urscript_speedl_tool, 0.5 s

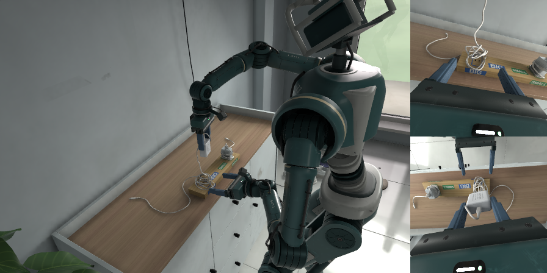R -48 573 941, -2 100 1, -37 0 -93, 53. L -3 751 916, -83 20 52, 53 1 85, 95. Base. Camera 809, -4 50 86, 100 8 0

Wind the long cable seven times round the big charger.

speedl(in_tool([-0.002, 0.029, 0.000, 0.03, -0.01, 1.34]), a=5) # right
rq_move(153) # right
speedl(in_tool([0.000, 0.000, 0.000, 0.00, 0.00, 0.00]), a=5) # left
rq_move(34) # left
set_base([0.000, 0.000, 0.000])
